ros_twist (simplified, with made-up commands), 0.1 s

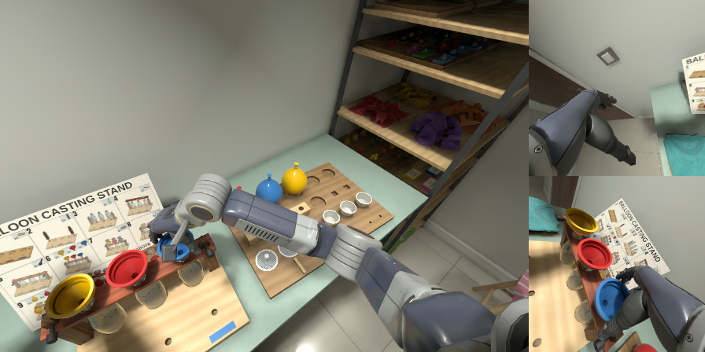R 431 168 1025, 2 3 -100, 42 90 3, 96, tips 15 -10 124, 24 103 125, 6 103 125, -10 40 64, -21 39 59. L 162 684 1245, 0 -1 -100, -60 -80 0, 96, tips 15 12 123, 21 -106 124, 4 -106 125, -13 -107 122, -28 -104 102. Base. Camera 114 -8 1547, 71 -10 -70, -13 -99 0

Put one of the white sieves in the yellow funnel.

right_twist: {linear: {x: 0.001, y: 0.000, z: 0.018}, angular: {x: 0.00, y: 0.00, z: 0.00}}
right_gripper: {position: 0.096}
right_thumb: {thumb_x: 0.000, thumb_y: 0.000, thumb_z: 0.000}
right_index: {index_x: 0.000, index_y: 0.000, index_z: 0.000}
right_middle: {middle_x: 0.000, middle_y: 0.000, middle_z: 0.000}
right_ring: {ring_x: 0.000, ring_y: 0.000, ring_z: 0.000}
right_little: {little_x: 0.000, little_y: 0.000, little_z: 0.000}
left_twist: {linear: {x: 0.000, y: 0.000, z: 0.000}, angular: {x: 0.00, y: 0.00, z: 0.00}}
left_gripper: {position: 0.096}
left_thumb: {thumb_x: 0.000, thumb_y: 0.000, thumb_z: 0.000}
left_index: {index_x: 0.000, index_y: 0.000, index_z: 0.000}
left_middle: {middle_x: 0.000, middle_y: 0.000, middle_z: 0.000}
left_ring: {ring_x: 0.000, ring_y: 0.000, ring_z: 0.000}
left_little: {little_x: 0.000, little_y: 0.000, little_z: 0.000}
cmd_vel: {linear: {x: 0.000, y: 0.000}, angular: {z: 0.00}}
